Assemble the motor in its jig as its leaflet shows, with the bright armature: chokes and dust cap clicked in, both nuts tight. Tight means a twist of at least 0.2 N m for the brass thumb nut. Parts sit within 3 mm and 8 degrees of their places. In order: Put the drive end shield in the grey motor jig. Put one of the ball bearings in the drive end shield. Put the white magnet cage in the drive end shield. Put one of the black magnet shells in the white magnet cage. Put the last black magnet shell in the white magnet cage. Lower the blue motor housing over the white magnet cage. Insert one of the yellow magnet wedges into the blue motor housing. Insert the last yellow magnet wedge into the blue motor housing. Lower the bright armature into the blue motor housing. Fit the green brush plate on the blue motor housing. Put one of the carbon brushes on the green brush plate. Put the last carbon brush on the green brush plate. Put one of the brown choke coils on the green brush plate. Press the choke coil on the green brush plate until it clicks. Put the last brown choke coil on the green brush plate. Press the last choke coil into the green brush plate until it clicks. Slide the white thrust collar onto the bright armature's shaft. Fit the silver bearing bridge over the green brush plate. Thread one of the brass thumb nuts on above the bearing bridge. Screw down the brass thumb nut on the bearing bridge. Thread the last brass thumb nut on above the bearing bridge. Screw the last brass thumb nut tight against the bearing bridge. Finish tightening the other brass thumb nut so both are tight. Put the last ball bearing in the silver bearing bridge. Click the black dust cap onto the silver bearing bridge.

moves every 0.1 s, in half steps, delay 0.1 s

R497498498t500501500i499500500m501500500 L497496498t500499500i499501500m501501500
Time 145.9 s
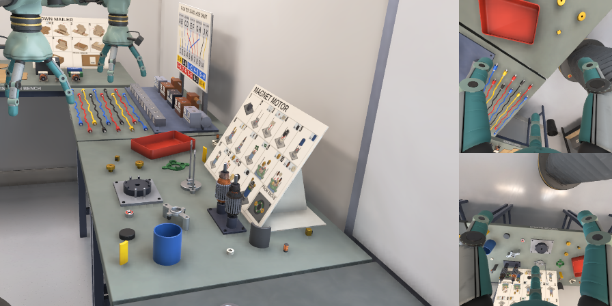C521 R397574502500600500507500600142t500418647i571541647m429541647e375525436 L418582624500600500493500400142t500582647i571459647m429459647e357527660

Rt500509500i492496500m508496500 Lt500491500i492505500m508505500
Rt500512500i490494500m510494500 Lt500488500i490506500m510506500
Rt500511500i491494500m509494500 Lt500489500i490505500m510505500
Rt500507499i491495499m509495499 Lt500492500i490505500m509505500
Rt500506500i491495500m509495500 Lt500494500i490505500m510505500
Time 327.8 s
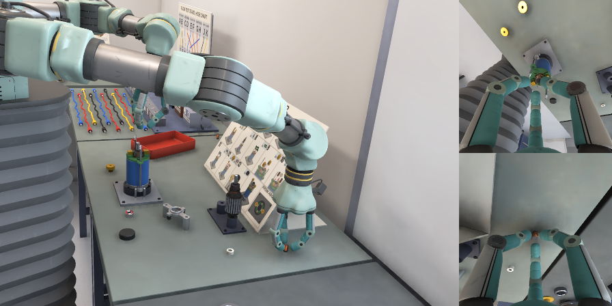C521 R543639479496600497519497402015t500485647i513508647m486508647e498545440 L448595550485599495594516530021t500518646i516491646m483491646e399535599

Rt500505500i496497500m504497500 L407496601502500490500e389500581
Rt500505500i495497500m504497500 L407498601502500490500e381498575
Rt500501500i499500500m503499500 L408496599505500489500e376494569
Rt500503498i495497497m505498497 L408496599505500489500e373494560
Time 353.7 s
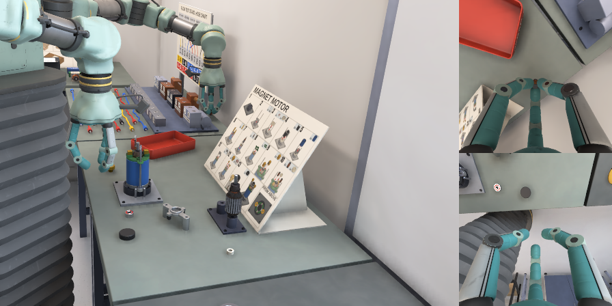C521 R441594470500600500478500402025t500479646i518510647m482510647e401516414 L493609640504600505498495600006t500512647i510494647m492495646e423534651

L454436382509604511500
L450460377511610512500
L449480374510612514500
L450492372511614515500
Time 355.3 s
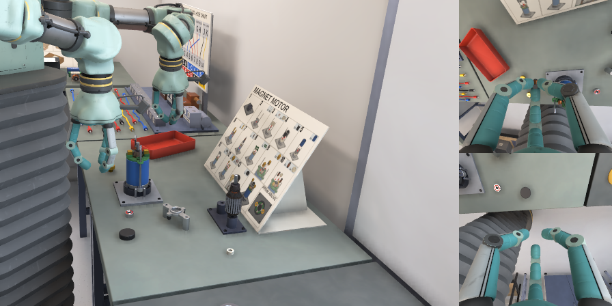C521 R441595470500600500478500402025t500479646i518510647m482510647e401516415 L466597559500598522558518421006t500511647i510494647m492495647e464538616

L430502380507608529500
L428510393505602528500
L442532415504582522500
L459556440502558518500
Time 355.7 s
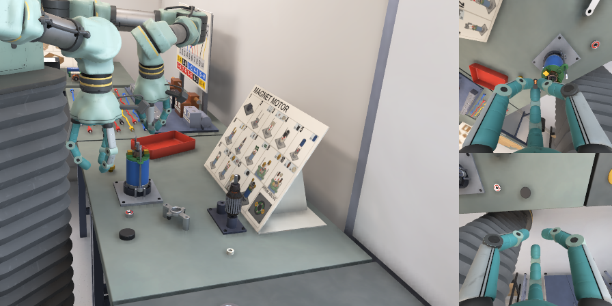C521 R441595470500600500478500402025t500479646i518510647m482510647e401516415 L455598537500596527492527404006t500511647i510494647m492495647e476538586

L475564466502534511500
L487558484
L495538494
Lt500497498i494504496m504502497
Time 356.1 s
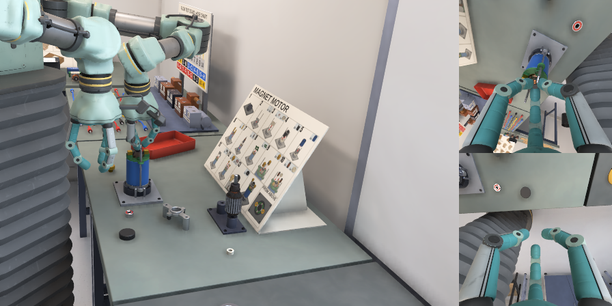C521 R441595470500600500478500402025t500479646i518510647m482510647e401516415 L451608532499596528471527408006t500511647i510493647m492495647e477544579

hold
Lm503502498
Li494504497
hold
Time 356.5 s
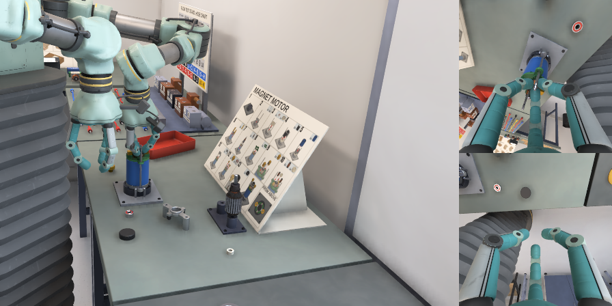C521 R441595470500600500478500402025t500479646i518510647m482510647e401516415 L451609531499596528471527408006t500512646i509494647m492495646e476544580

hold
hold
L499498502
hold
hold
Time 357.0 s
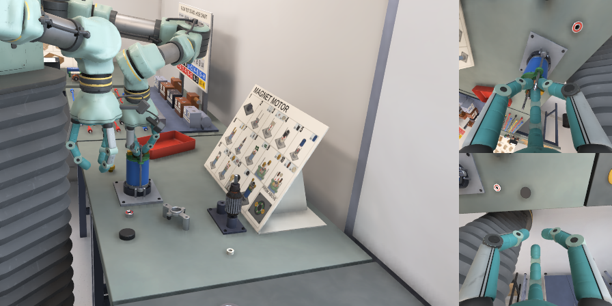C521 R441595470500600500478500402025t500479646i518510647m482510647e401516415 L451609531499596528471527408006t500512646i509494647m491495646e476544580

L497498500
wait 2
L496500502
L498502503500498500500
L498506503
L496506502
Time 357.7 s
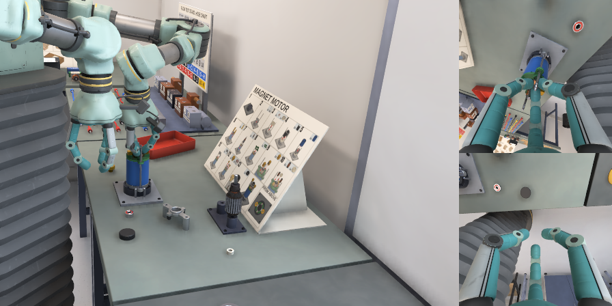C521 R441595470500600500478500402025t500479646i518510647m482510647e401516415 L451610532499596528471527408006t500512646i509494647m491495646e476545580

L497506500
L497504500
L497502498
hold
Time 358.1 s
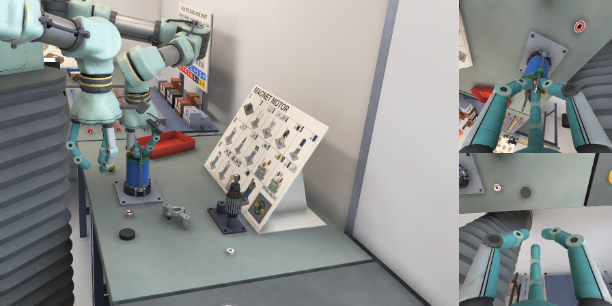C521 R441595470500600500478500402025t500479646i518510647m482510647e401516415 L451611532499596528471527408006t500512646i509494647m491495646e476546580

L498500496
hold
hold
hold
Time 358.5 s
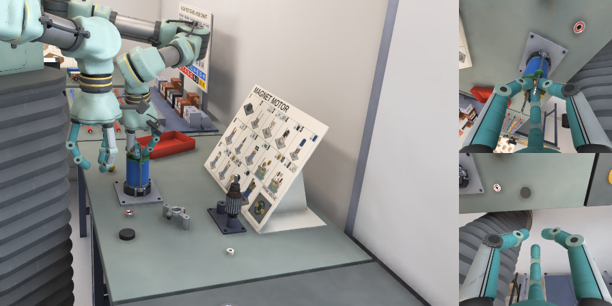C521 R441595470500600500478500402025t500479646i518510647m482510647e401516415 L451611532499596528471527408006t500512646i509494647m491495646e476546580

hold
hold
Lt500498499i497502498m502501499
Lt500501500i499500500m501500500
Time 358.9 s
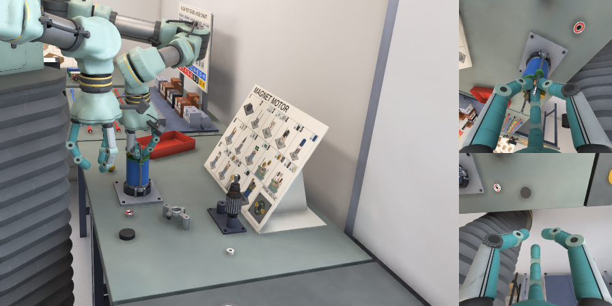C521 R441595470500600500478500402025t500479646i518510647m482510647e401516415 L451611532499596528471527408006t500512646i509493647m491495646e476546580

Lt500502500i501499500m499499500
Lt500503500i503499500m497499500
Lt500503500m497498500
Lt500502500i502499500m498499500
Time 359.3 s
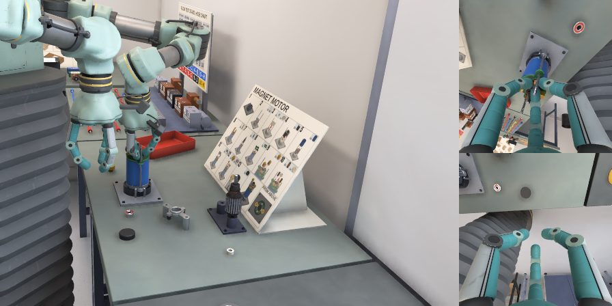C521 R441595470500600500478500402025t500479646i518510647m482510647e401516415 L451611532499596528471527408011t500514646i511492647m490494646e476546580

Lt500501500m498499500
Lt500499500
L496496499
L497490498
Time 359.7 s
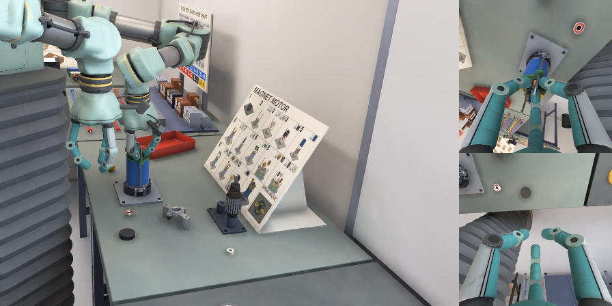C521 R441595470500600500478500402025t500479646i518510647m482510647e401516415 L451611532499596528471527408013t500515646i513491647m488493646e476546580

L495484497
L496478495
L499480492499498509500t500503500i502499500m497498500
L505488489497496525500
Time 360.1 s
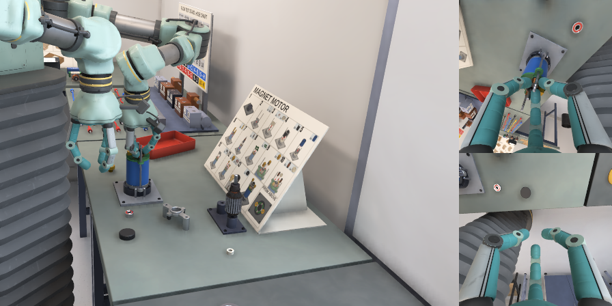C521 R441595470500600500478500402025t500479646i518510647m482510647e401516415 L451609531499596528471527408014t500515646i513491647m487493646e476545580

L514496490496496537500
L522500496497496539500
L522502501497496529500i501501499
hold
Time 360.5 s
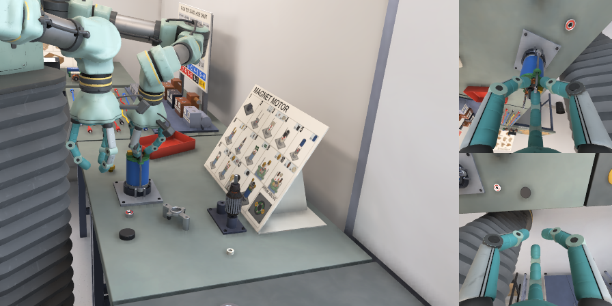C521 R441595470500600500478500402025t500479646i518510647m482510647e401516415 L453609530480594527469520407019t500517646i514491647m485491646e476546582

hold
hold
hold
hold
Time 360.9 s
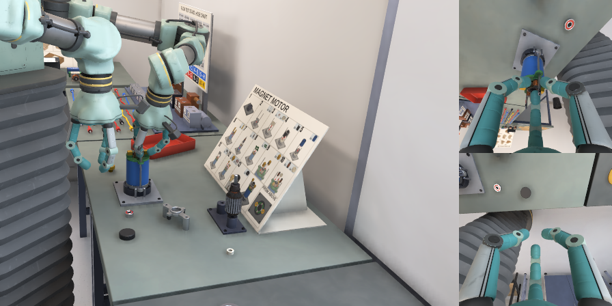C521 R441595470500600500478500402025t500479646i518510647m482510647e401516415 L454609530476594526469518407019t500517646i515492646m485491646e476546584

L498502499502498501500
L500508497
L498510496
L498510496500498500500
L500510497
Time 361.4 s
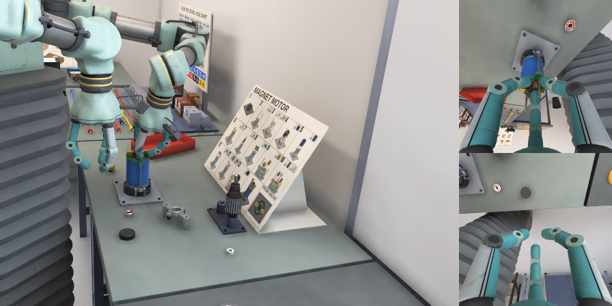C521 R441595470500600500478500402025t500479646i518510647m482510647e401516415 L454610530475593526470518406019t500517646i515492646m485491646e476547584

L501512496
L503512495
L503512495
Lm503503500
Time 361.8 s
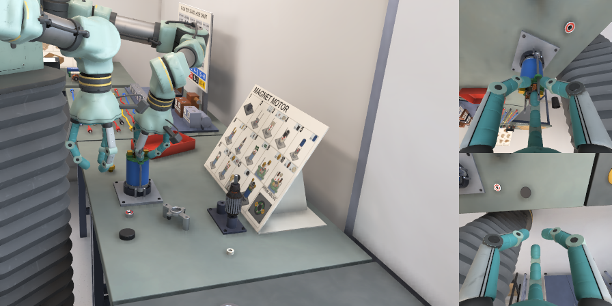C521 R440594470500600500478500402025t500479646i518510647m482510647e401516415 L455611529474593526471518406021t500517646i515492646m482489646e476547583

Lm505504500
hold
Li500500501m507505500
Lm507506499
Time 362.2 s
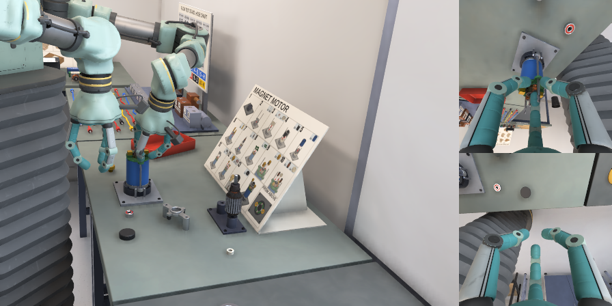C521 R440595470500600500478500402025t500479646i518510647m482510647e401516415 L455611529474593526471518406022t500517646i515491646m481489647e476547582

Lm508506499
L497508500m508506498
L496502502m508507498
L494494505m508507498
L493486507m508507497
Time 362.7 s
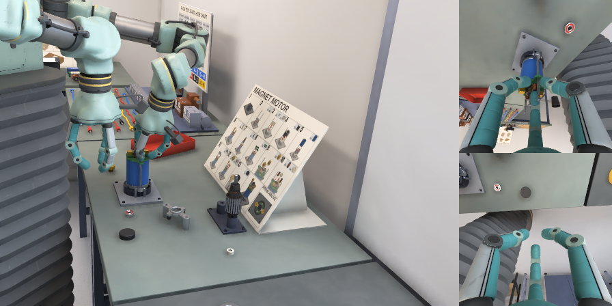C521 R440595470500600500478500402025t500479646i518510647m482510647e401516415 L455611529474593527470519406021t500517646i515491647m483489648e476547582

L492484504
L493486503m503502498
Lm498498500
Lm497497501
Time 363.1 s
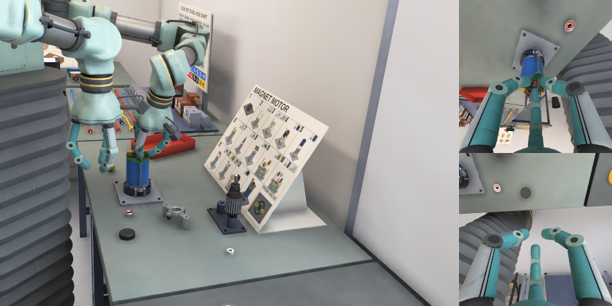C521 R441595470499600500478500402025t500479646i518510647m482510647e401516415 L454609530475593526470518406015t500517646i515491647m490495645e476546584

Lm496497501
Lm497498501
L498496499
L498484499
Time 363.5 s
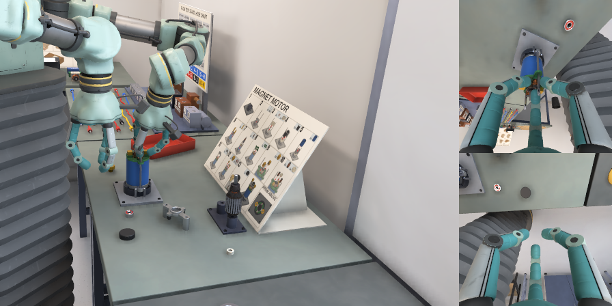C521 R441594470500600500478500402025t500479646i518510647m482510647e401516415 L454609530475593526471518406018t500517646i515491647m486492646e476546584

L497468500
L494442501495500494500
L490424503488500486500t500504500i504498499m496498500
L487426505474500474500t500508500i507496499m493496500
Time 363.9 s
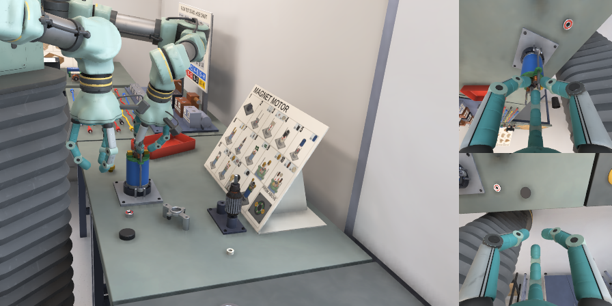C521 R441595470500600500478500402025t500479646i518510647m482510647e401516415 L454605530475594525471517406019t500517646i515491647m485492647e476544585

L481440509464500465500i506496500e485484560
L483464510462500464500
L484480508469500468500
hold
